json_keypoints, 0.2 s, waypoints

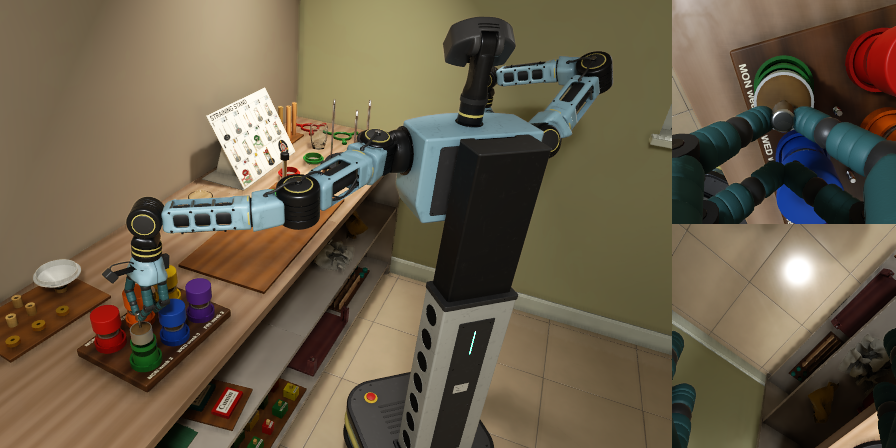R 394 -263 284, 0 0 -100, 0 100 0, 112, tips 19 -66 131, 19 66 131, -19 66 131, -19 -66 131. L -73 794 164, -8 12 -99, 87 49 -1, 8, tips 19 11 130, 19 -13 130, -19 -6 128, -19 6 128. Base. Camera -1014 711 927, 81 -29 -51, -30 -95 6
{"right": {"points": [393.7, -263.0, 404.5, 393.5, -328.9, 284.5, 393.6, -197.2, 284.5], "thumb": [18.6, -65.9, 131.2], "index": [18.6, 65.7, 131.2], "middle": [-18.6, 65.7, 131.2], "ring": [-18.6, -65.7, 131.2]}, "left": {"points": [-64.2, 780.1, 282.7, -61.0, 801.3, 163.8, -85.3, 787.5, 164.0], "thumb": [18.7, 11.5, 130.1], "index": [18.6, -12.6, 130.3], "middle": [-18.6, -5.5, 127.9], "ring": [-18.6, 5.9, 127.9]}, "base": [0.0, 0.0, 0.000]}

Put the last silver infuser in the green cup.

{"right": {"points": [393.6, -263.0, 404.5, 393.5, -328.9, 284.5, 393.6, -197.2, 284.5]}, "left": {"points": [-64.3, 780.3, 262.7, -64.6, 799.6, 143.8, -82.0, 789.7, 144.0], "thumb": [18.7, 1.4, 126.0], "index": [18.6, 4.4, 122.3], "middle": [-18.6, 3.7, 123.0], "ring": [-18.6, -4.1, 122.9]}, "base": [0.1, 0.0, 0.000]}
